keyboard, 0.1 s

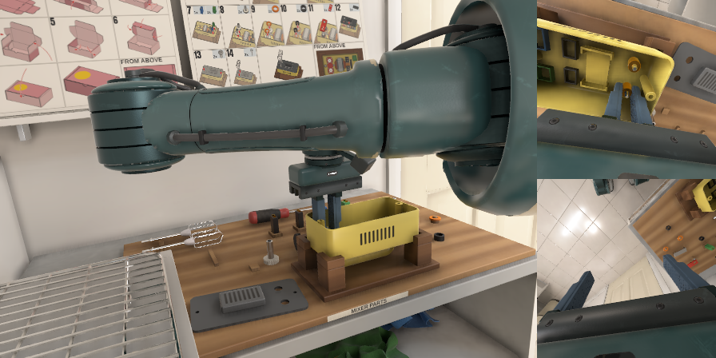R 485 -23 614, 0 100 0, -99 0 16, 110. L 80 248 580, 0 100 0, -94 0 -34, 14. Base. Camera 1213, -2 25 97, 100 9 0

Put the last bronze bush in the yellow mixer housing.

L> z15
